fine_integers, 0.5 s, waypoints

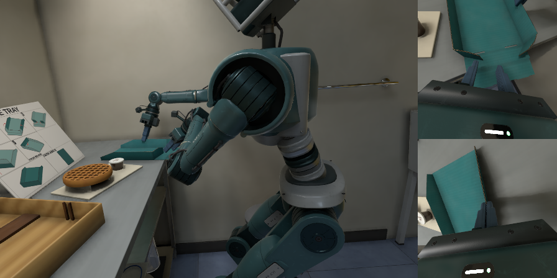R 649 -270 842, 23 36 -90, 16 -93 -33, 1. L 455 -162 835, 73 -8 -68, -23 -96 -14, 40. Base. Camera -39 760 1147, 31 -91 -26, -95 -31 -6
64908,-26997,84204,-27541,-1597,-3588,82,45510,-16163,83545,-28147,4195,-12515,3998,0,0,0

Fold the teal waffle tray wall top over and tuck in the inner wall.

64931,-26987,84086,-27570,-1603,-3606,59,41285,-17870,83181,-23942,10716,-14528,3998,9,2,-2
